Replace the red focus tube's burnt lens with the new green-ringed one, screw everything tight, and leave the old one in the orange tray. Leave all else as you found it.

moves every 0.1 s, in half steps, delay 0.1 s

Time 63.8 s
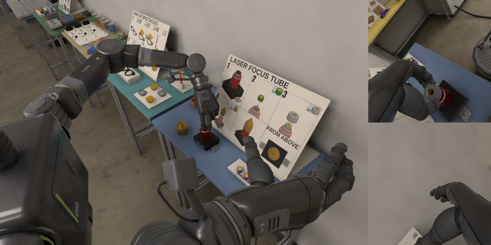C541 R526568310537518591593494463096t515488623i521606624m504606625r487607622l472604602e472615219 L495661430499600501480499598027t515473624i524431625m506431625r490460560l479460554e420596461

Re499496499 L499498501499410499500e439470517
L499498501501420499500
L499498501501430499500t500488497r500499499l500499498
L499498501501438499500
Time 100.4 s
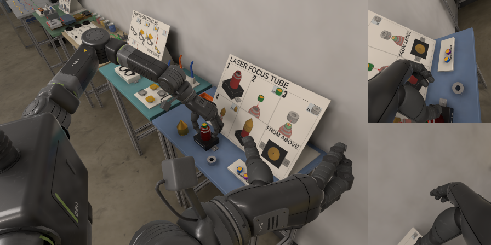C541 R525568310537518591593494463096t515488623i521606624m504606625r487607622l472604602e472615219 L497655413500600501408500540045t515483624i524423625m506424625r490460566l479460559e413586463

L502562470497530500500
L499558490500520500500
L497540497500512500500
L497520500499506499500
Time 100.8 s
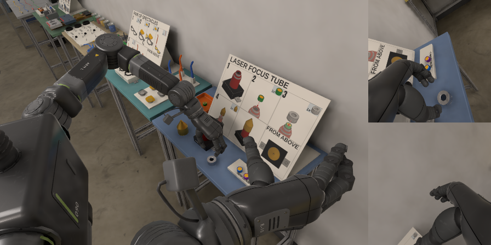C541 R526568310537518591593494463096t515488623i521606624m504606625r487607622l472604602e472615219 L498668403500600500423500564045t515483624i524423625m506424625r490460566l479460559e421591460

hold
L497500500
hold
hold
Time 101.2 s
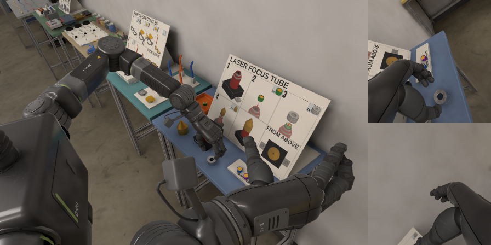C541 R525568310537518591593494463096t515488623i521606624m504606625r487607622l472604602e472615219 L498671403500600500425500566045t515483624i524423625m506424625r490460566l479460559e421593460

L500504500
L500512500500502500500
L499524501e511504495
L499532501
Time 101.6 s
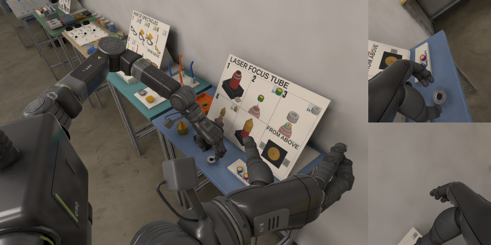C541 R525568310537518591593494463096t515488623i521606624m504606625r487607622l472604602e471615219 L498672403500600500425500566045t515483624i524423625m506424625r490460566l479460559e422594460

L500534503
L499532501
L500520500
L499512499
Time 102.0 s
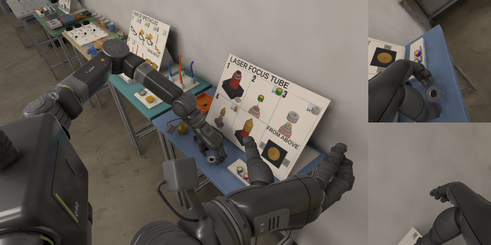C541 R526568310537518591593494463096t515488623i521606624m504606625r487607622l472604602e471615219 L498680403500600500425500566045t515483624i524423625m506424625r490460566l479460559e424596459

hold
L499500501
L499498501
hold
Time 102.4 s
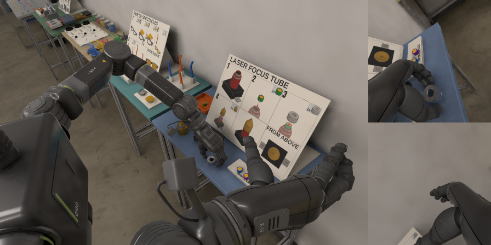C541 R525568310537518591593494463096t515488623i521606624m504606625r487607622l472604602e471615219 L498682403500600500425500566045t515483624i524423625m506424625r490460566l479460559e425597459

Lt500497500i500502500m500502500
Lt500495500i500504500m500505500
hold
Lt500496500i500504500m500504500
Lt500496500i500504500m500504500
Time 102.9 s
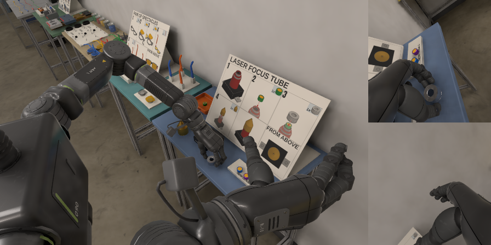C541 R525568310537518591593494463096t515488623i521606624m504606625r487607622l472604602e471615219 L498682403500600500425500566038t515480624i524426625m506427625r490460566l479460559e424597459

Lt500496500m500504500
Lt500496500i500504500m500504500
Lt500496500m500505500
Lt500501500i500504500m500499500
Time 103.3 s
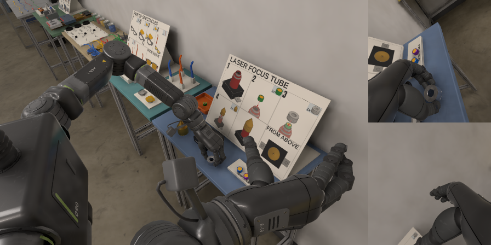C541 R525568310537518591593494463096t515488623i521606624m504606625r487607622l472604602e471615219 L498682403500600500425500566030t515476624i524431625m506431625r490460566l479460559e424597459

Lt500497499i499500500m500501499
Lt500491498i499502500m500503499r500500498l500500499
Lt501485497i499503499m500506498r500500497l500500497
L497496500500498500500t501490498m500505499
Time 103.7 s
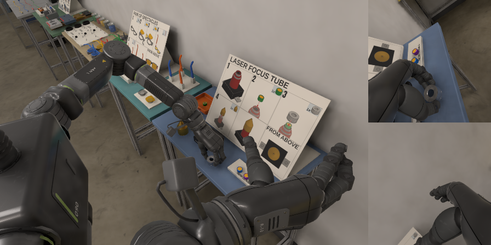C541 R525568310537518591593494463096t515488623i521606624m504606625r487607622l472604602e471615219 L498682403500600500425500566028t515475624i523431625m506432625r490460565l479460559e424597459

L499488499500490500500i500505499m500506498r500500497
L500476500500480500500t500491498r500500497l501499498
L497460500501464501500l501499498e483490508
L497448500501452501500r500500497l501499498e477506511
